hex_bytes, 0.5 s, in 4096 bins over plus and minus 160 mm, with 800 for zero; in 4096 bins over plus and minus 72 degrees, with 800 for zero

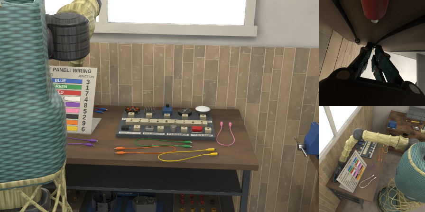R -632 745 2009, -89 46 4, -5 0 -100, 11. Base. Camera 775, 1 35 94, 100 -2 0

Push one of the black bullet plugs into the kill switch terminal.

54D83542B81481D7CDFFF800800800
